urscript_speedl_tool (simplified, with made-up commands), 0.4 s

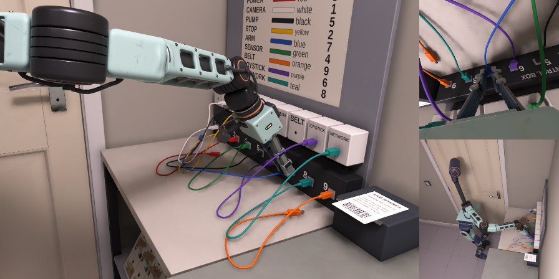R 186 347 806, 52 82 25, -43 0 90, 15. Base. Camera 405, 0 33 94, 100 -1 0

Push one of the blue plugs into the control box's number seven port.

speedl(in_tool([0.005, 0.000, -0.006, 0.00, 0.00, 0.00]), a=5)
rq_move(255)
set_base([0.001, 0.000, 0.001])
